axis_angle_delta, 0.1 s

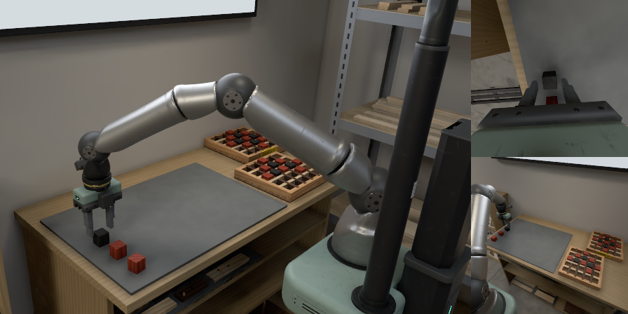R 579 378 859, 0 0 -100, 0 -100 0, 48. Camera -338 930 1530, 60 -69 -40, -74 -67 6

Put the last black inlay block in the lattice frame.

position: 0.0 0.0 -1.0
